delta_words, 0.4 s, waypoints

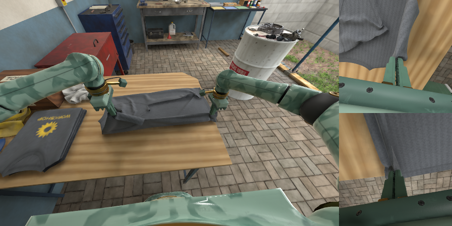R 242 503 397, 0 100 -8, -15 8 98, 2. L -252 393 313, 0 100 -1, 16 -1 -99, 4. Base. Head -5 52. Camera 1361, 0 79 61, 100 0 0

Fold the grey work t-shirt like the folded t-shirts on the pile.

R left 2 down 6 away 15 tipnear 3 tipright 1 open 1 L left 7 down 26 away 41 tipaway 2 close 2 B500500500
